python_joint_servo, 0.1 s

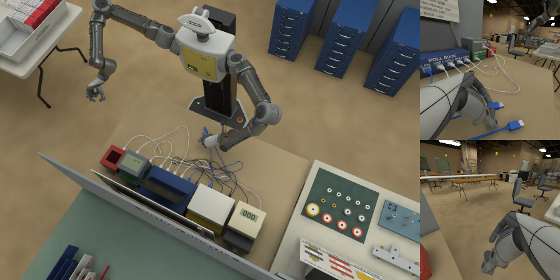R joints 117 105 -123 121 -126 54 -56, 555 -463 222, 46 26 -85, 50 -87 0, 10, tips 17 32 122, 18 70 123, 7 47 80, -11 43 71. L joints 95 68 -134 116 -135 -18 -98, 418 167 44, -37 -52 -77, -82 58 0, 1, tips 18 -38 122, 19 -63 123, 7 -47 74, -11 -44 65. Torso joints 683. Base. Camera 1135 671 1838, -36 -23 -90, -45 89 -5
right.servo_j([2.035, 1.838, -2.153, 2.119, -2.207, 0.947, -0.981])
right.gripper.move(0.010)
right.move_thumb(0.017, 0.032, 0.122)
right.move_index(0.018, 0.070, 0.123)
right.move_middle(0.007, 0.047, 0.080)
right.move_ring(-0.011, 0.043, 0.071)
left.servo_j([1.664, 1.195, -2.341, 2.027, -2.351, -0.310, -1.704])
left.gripper.move(0.001)
left.move_thumb(0.018, -0.038, 0.122)
left.move_index(0.019, -0.063, 0.123)
left.move_middle(0.007, -0.047, 0.074)
left.move_ring(-0.011, -0.044, 0.065)
torso.move(0.683)
base.move(0.000, 0.000, 0.000)

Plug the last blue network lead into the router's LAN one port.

right.servo_j([2.034, 1.836, -2.153, 2.117, -2.207, 0.947, -0.980])
right.move_index(0.018, 0.069, 0.123)
right.move_ring(-0.010, 0.043, 0.070)
left.servo_j([1.609, 1.355, -2.181, 2.100, -2.183, -0.123, -1.758])
left.gripper.move(0.000)
left.move_thumb(0.020, -0.060, 0.112)
left.move_index(0.023, -0.042, 0.110)
left.move_middle(0.007, -0.047, 0.071)
left.move_ring(-0.011, -0.045, 0.062)
